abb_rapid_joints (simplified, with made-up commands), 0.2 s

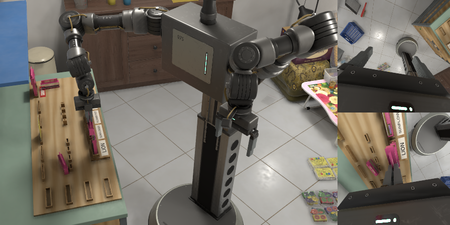R joints 84 50 -107 116 -72 -12 94, 430 -332 215, 0 0 -100, -87 49 0, 3. L joints -14 138 21 114 -67 42 138, 409 433 572, 0 0 -100, 0 -100 0, 110. Torso joints 923. Base. Camera 1228 952 1439, -56 -55 -62, -71 70 2
T_ROB_R: MoveAbsJ [84.5,50.3,-106.6,115.6,-72.3,-12.3,93.5], v10, fine, tool0;
T_ROB_R: g_MoveTo 2.8;
T_ROB_L: MoveAbsJ [-13.6,138.3,21.1,114.3,-67.5,41.9,138.3], v10, fine, tool0;
T_ROB_L: g_MoveTo 110.0;
Set_torso [923.3];
Set_base [0.0,0.0,0.0];

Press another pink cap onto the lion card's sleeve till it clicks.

T_ROB_R: MoveAbsJ [83.1,49.8,-106.8,115.5,-71.8,-13.1,93.8], v60, fine, tool0;
T_ROB_R: g_MoveTo 0.0;
T_ROB_L: MoveAbsJ [-13.6,138.3,21.2,114.2,-67.5,41.9,138.3], v10, fine, tool0;
